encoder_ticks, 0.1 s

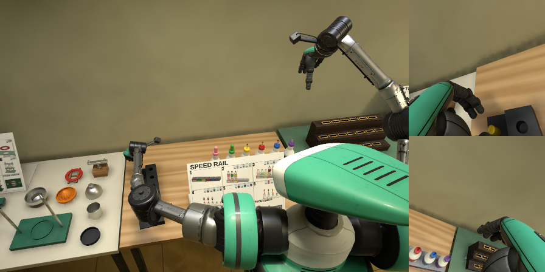R joints 136 17 -78 64 -94 106 -129, 497 -57 606, 0 0 -100, 100 -9 0, 96, tips 15 -12 123, 21 106 124, 4 106 125, -13 107 122, -28 104 102. L joints 62 67 -61 56 62 -49 31, 563 629 94, 0 -1 -100, -81 -59 0, 28, tips 15 -25 124, 24 -68 125, 7 -68 125, -10 -40 66, -21 -39 60. Torso joints 282. Base. Camera -322 283 1049, 75 1 -66, 1 -100 0
3600,2239,1155,2775,981,3253,578,96,15,-12,123,21,106,124,4,106,125,-13,107,122,-28,104,102,2755,2807,1357,2688,2758,1494,2403,28,15,-25,124,24,-68,125,7,-68,125,-10,-40,66,-21,-39,60,282,0,0,2048

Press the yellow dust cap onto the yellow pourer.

3600,2240,1156,2776,982,3253,578,96,15,-12,123,21,106,124,4,106,125,-13,107,122,-28,104,102,2751,2794,1359,2657,2760,1512,2393,28,15,-25,124,24,-68,125,7,-68,125,-10,-40,66,-21,-40,59,282,0,0,2048
